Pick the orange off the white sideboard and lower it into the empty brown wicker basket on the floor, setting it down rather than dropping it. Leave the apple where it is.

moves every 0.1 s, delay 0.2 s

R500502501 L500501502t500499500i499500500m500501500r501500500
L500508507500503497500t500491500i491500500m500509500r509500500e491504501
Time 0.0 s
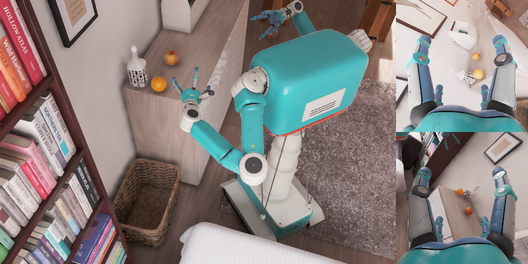C551 R569751629418508443443499582126t500427623i572500623m500572623r428500623e652791616 L483746521501507600596529497126t500573623i573500623m500427623r427500623e536753420

L500517516500507492500t500488500i488500500m500512500r512500500e478517506
L501524523498510488500t500489500i489500500m500511500r511500500e469523510
L504527526496511487500t500492500i489500500m500511500r511500500e468522512
R501501502 L507527527494511488500t500494500i496500500m500504500r504500500e467517513
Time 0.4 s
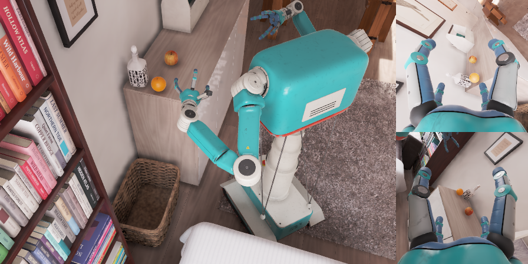C551 R569751629418508443443499582126t500427623i572500623m500572623r428500623e652791616 L483750525509506599597521490112t500563623i563500624m500437624r437500624e531758422

L508526528492511489500t500495500i496500500m500504500r504500500e464511513
L508525528491510490500t500501500
L508525528490510491500t500494501i480500500m500520500r520500500
L509523529488510492500t500500499i498500500m500502500r502500500
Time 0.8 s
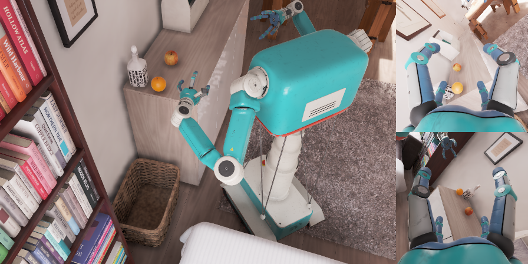C551 R569751629418508443443498582126t500427623i572500623m500572623r428500623e652791616 L487762537527512595596502472098t500555624i556500623m500444623r444500623e517767428

L508522529486509493500t500491500i488500500m500512500r512500500
L508521528485509494500t500501499i507500499m500493499r493500499
L508519528485508495500t500501500
L507517527484506497500
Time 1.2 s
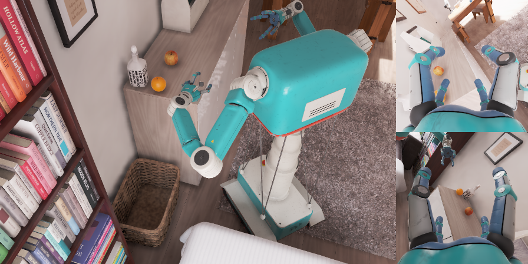C551 R569751629418508444443499582126t500427623i572500623m500572623r428500623e652791616 L491772549543525587590484460084t500551624i547500624m500453624r453500624e497763434

L506516526483505499500
L504515525483504500500
L501514523483502501500e463455539
L499512521483501503500
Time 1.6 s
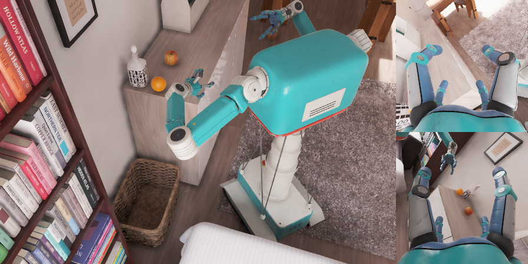C551 R569751629418508444443498582126t500427623i572500623m500572623r428500623e652791616 L494779560552543574585470457093t500554623i553500623m500447623r447500623e476752448

L496511520483499505500e476461538
Re498498505 L493510519484498506500e483475534
L490508518485496507500e487488530
Re499495502 L487507518485495508500e489495528
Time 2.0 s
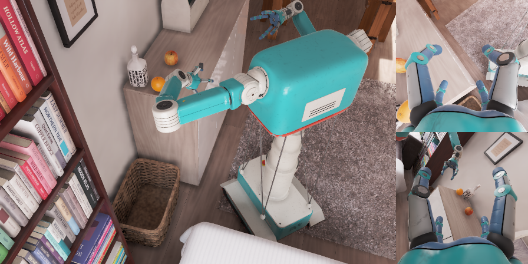C551 R569751629418508444443499582126t500427623i572500623m500572623r428500623e652792616 L493785568550563560587464465093t500554623i553500623m500447623r447500623e462735465

L486507516486494509500
L484506516487492510500
L482505515488491510500
L481505514489491511500
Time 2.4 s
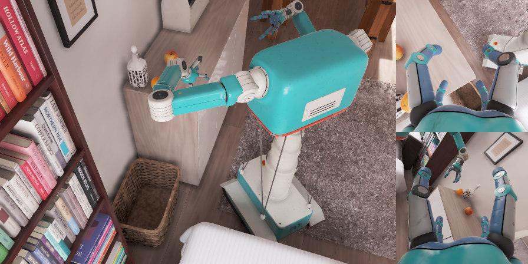C551 R569751629418508444443499582126t500427623i572500623m500572623r428500623e652791616 L488787574539578549592468478093t500554623i553500623m500447623r447500623e457735478

L479504513491490512500
L478503512492489512500
L477503511493489512500
L476503511494489512500
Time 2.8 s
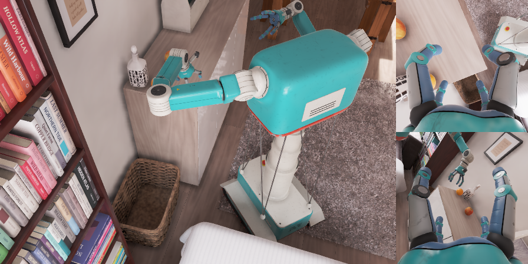C551 R569751629418508444443499582126t500427623i572500623m500572623r428500623e652791616 L479789580518590539598482495093t500554623i553500623m500447623r447500623e455738488

L475504510495488512500
L475504509496488512500
L475503509497488513500
L475503508498488513500
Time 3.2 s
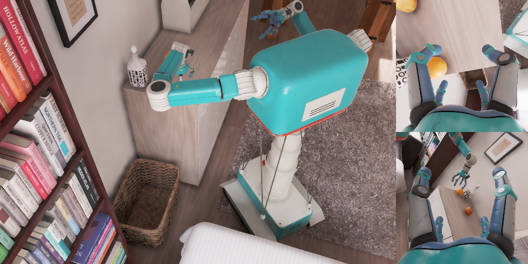C551 R569751629418508443443499582126t500427623i572500623m500572623r428500623e652791616 L466790584492595531599503516093t500554623i553500623m500447623r447500623e454741497

L475504507499488512500
L477504506500489511500
L482505505501491510500
L487504504501494507500
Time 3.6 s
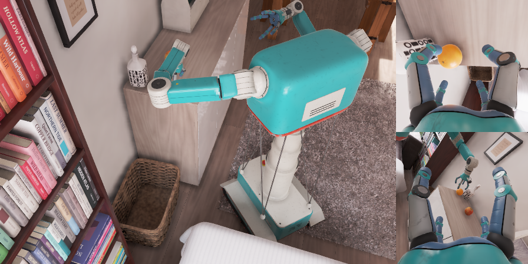C551 R569751629418508443443499582126t500427623i572500623m500572623r428500623e652791616 L454791587470592525592521534093t500554623i553500623m500447623r447500623e454743503

L492503503500496504500
L495502502500498503500
hold
hold
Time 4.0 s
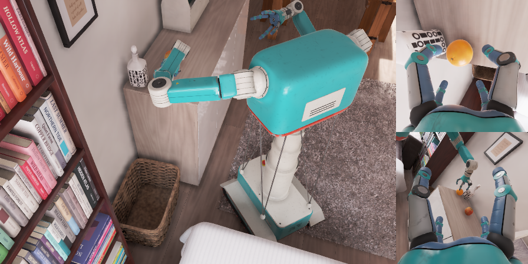C551 R569751629418508443443499582126t500427623i572500623m500572623r428500623e652791616 L449792588460589522586529542093t500554623i553500623m500447623r447500623e454745506

hold
hold
hold
L500503501
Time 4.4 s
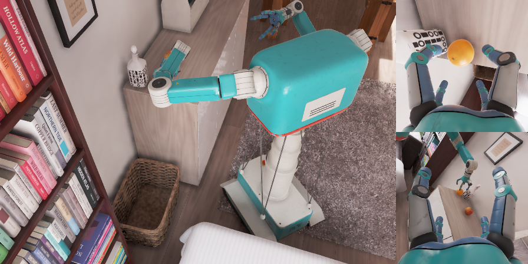C551 R569751629418508443443499582126t500427623i572500623m500572623r428500623e652791616 L449792588459588523586530542093t500554623i553500623m500447623r447500623e454745506

L500503502
hold
hold
hold
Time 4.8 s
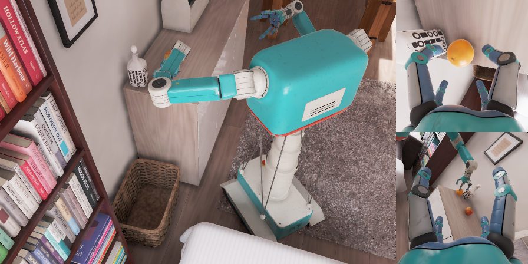C551 R569751629418508443443499582126t500427623i572500623m500572623r428500623e652791616 L449793588459588523586530542093t500554623i553500623m500447623r447500623e455745506

L498506502
L495512503500499500500
L492519505
L489525508
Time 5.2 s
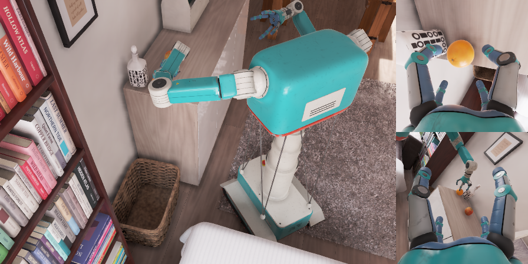C551 R569751629418508443443498582126t500427623i572500623m500572623r428500623e652791616 L448794589459588522586530542093t500554623i553500623m500447623r447500623e455746506

L488527508e501504505
L489524507e501504505
L490519505
L493516504
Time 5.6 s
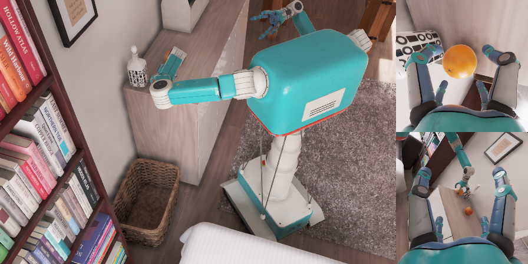C551 R569751629418508443443499582126t500427623i572500623m500572623r428500623e652791616 L443804591459588522586530543093t500554623i553500623m500447623r447500623e456750508

L495511503
L498508502
L499504502
hold
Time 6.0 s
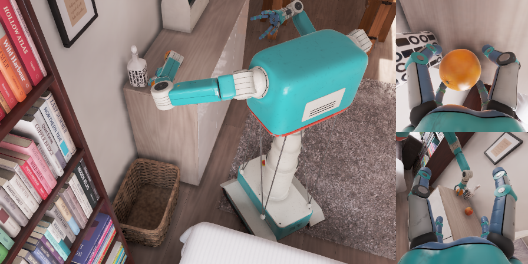C551 R569751629418508443443499582126t500427623i572500623m500572623r428500623e652791616 L440809592459588522586529543093t500554623i553500623m500447623r447500623e456753510

hold
hold
Lt500490500i491500500m500509500r509500500
Lt500486500i488500500m500513500r512500500
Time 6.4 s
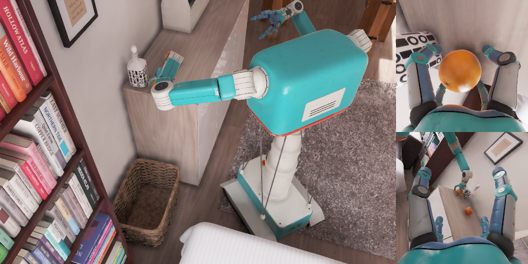C551 R569751629418508443443499582126t500427623i572500623m500572623r428500623e652791616 L440810593459588522586529543093t500554623i553500623m500447623r447500623e457753510

Li488500500r512500500
Li494500500m500510500r506500500
Lt500497499i495500500m500505500r505500500
Lt500495499m500501500
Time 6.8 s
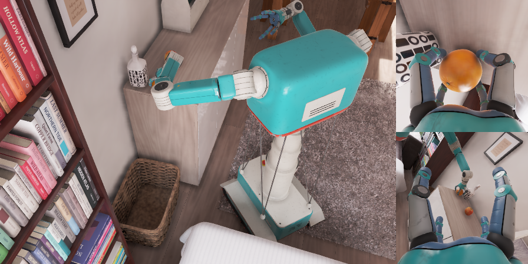C551 R569751629418508443443499582126t500427623i572500623m500572623r428500623e652791616 L440810593458588522586530543074t500542624i545500623m500454623r457500623e457753510

hold
Lt500496500m500501500r505500500
Lt500499500m500501500
hold
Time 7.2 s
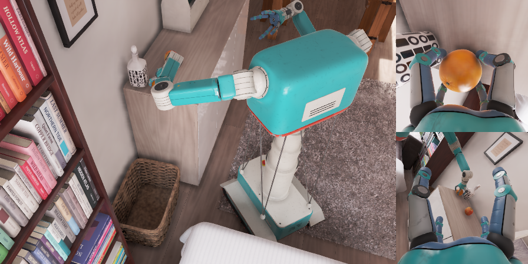C551 R569751629418508443443499582126t500427623i572500623m500572623r428500623e652791616 L440810593458588522586530543074t500541623i544500623m500453623r457500623e457753510

L500502501i498500500m500502500r502500500
Lt500493499i490500499m500510499r510500499
Lt500487497i482500497m500518497r518500496
Lt500484496i477500495m500523496r523500495
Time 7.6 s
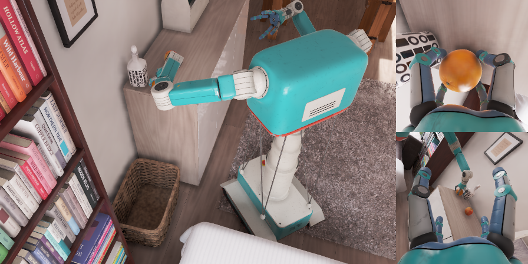C551 R569751629418508443443499582126t500427623i572500623m500572623r428500623e652791616 L440810593458588522586530543075t500542623i545500623m500453623r457500623e457753510

L501500501t500484496i477500495m500523496r523500495
L502495500t500484496
L502487496i478500495
L503478489t500484496m500522496
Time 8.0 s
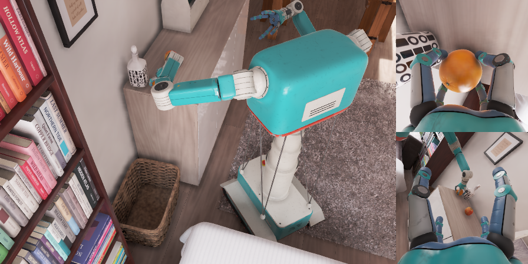C551 R569751629418508443443499582126t500427623i572500623m500572623r428500623e652791616 L440810593459588522586530543070t500539623i542500623m500456623r459500623e457753510

L505475478501497499500
L506476466502492499500i478500495r522500494
L505484457503488498500
L504496453504485497500e500470460
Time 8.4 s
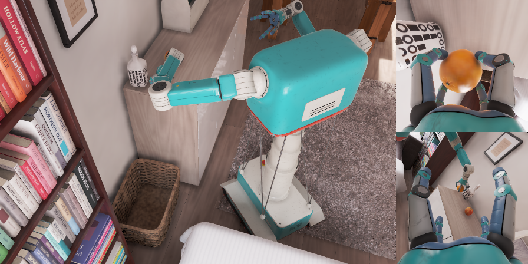C551 R569751629418508443443499582126t500427623i572500623m500572623r428500623e652791616 L442800585459588522584528546069t500539623i541500623m500457623r460500623e455748504

L502507455504484498500
L500515459504484498500
L497521465505484498500
L496527471505484498500
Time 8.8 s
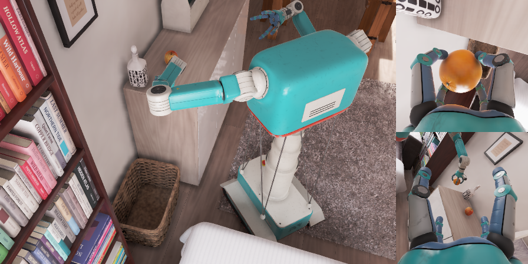C551 R569751629418508443443499582126t500427623i572500623m500572623r428500623e652792616 L443800565457588518573523565068t500539623i541500623m500457623r460500623e455738488

L495531476505483498500
L495533481505483498500e504511488
L495534485505484498500e508531485
L494534487505484499500e514547480
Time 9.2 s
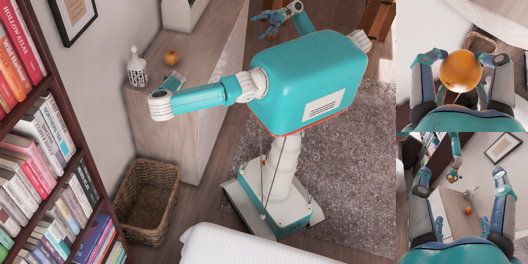C551 R569751629418508443443499582126t500427623i572500623m500572623r428500623e652792616 L441811552455588514554515583068t500539623i541500623m500457623r460500623e457737479

L494535488505484499500e519552481
L493534491505484499500e522550486
L493534492504484498500e521543492
L493534493504484495500e518534498
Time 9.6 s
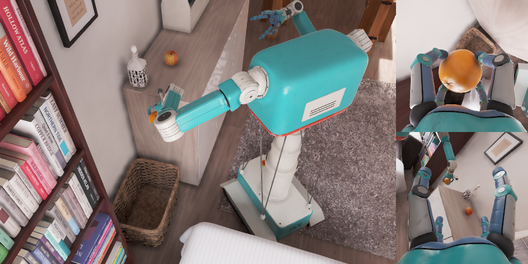C551 R569751629418508443443499582126t500427623i572500623m500572623r428500623e652791616 L438826546455589510532506594068t500539623i541500623m500457623r460500623e463757472

L493533496504485493500e517529502
L494531498503486491500e517530507
L494530499502487490500e518530511
L494530500501488490500e518528515
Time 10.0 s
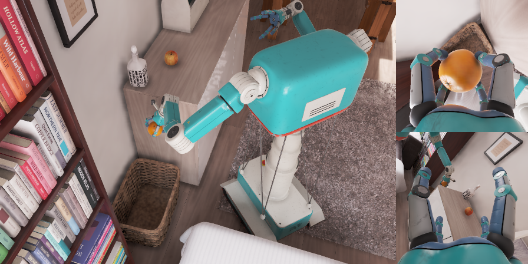C551 R569751629418508443443498582126t500427623i572500623m500572623r428500623e652791616 L435841542461592505509499600068t500539623i541500623m500457623r460500623e472775471

L494530501501488490500e517526519
L495532500501487489500e516524523
L494534501501486490500e514521527
L494537502501486491500e508514529
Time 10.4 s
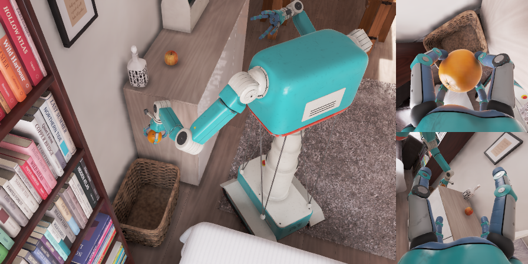C551 R569751629418508443443499582126t500427623i572500623m500572623r428500623e652791616 L434855542477597501490496599068t500539623i541500623m500457623r460500623e481789479

L495541503501486492500r522500495
L496545503501486494500
L497543502501489497500
L498537501500493499500
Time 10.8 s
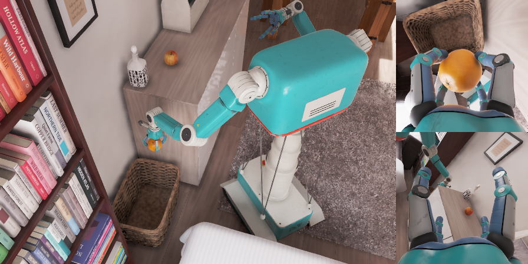C551 R569751629418508444443499582126t500427623i572500623m500572623r428500623e652791616 L432872542491600500468498595068t500539623i541500623m500457623r460500623e485796493

L498528500500497500500
L499519500
L498510500
L498505501
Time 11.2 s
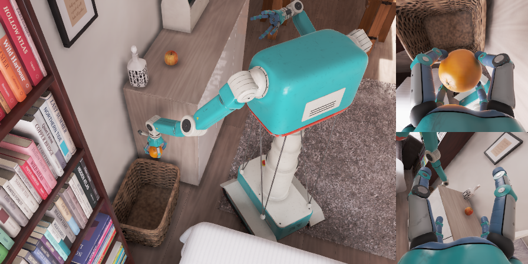C551 R569751629418508444443499582126t500427623i572500623m500572623r428500623e652791616 L432885543493600500460498592068t500539623i541500623m500457623r460500623e485796507

hold
hold
hold
hold
hold
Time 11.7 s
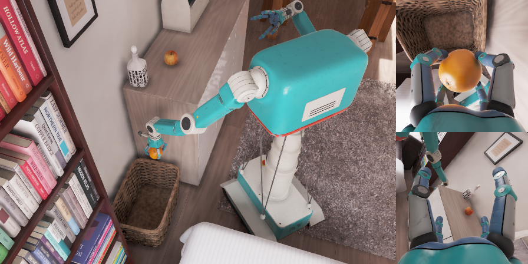C551 R569751629418508443443499582126t500427623i572500623m500572623r428500623e652791616 L432887543493600500460497592068t500539623i541500623m500457623r460500623e485795509

L498502501
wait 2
L498502501
hold
L498502502
R500504502 L498504502
R500507502e501501504 L499507501e500505495
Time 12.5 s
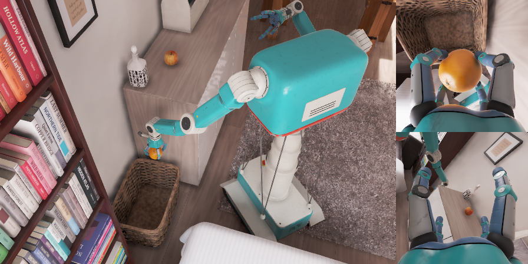C551 R569751629418508443443499582126t500427623i572500623m500572623r428500623e652791616 L432888542493600500460498592068t500539623i541500623m500457623r460500623e485795509

R500510501e502505506 L499510501e501511493
R500513501e502508506 L499513501e502515493
R500515502e501511506 L498516502e502518494
R501519502e501514506 L498520501e502521494
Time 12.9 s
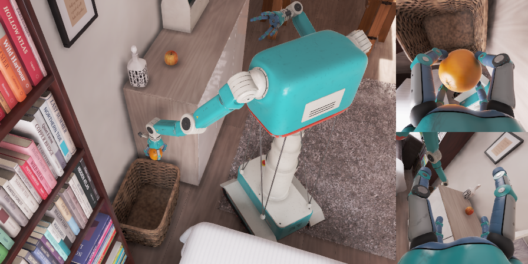C551 R569753629418508443443499582126t500427623i572500623m500572623r428500623e653793616 L432890542493600500460498592068t500539623i541500623m500457623r460500623e485797510

R501522502e502517506 L498522501e501523494
R500524501e502518505 L498524501e501523496
R500527501e502519504 L499527501e500522500
R500526501499500500500e501519503 L499526501e501522499
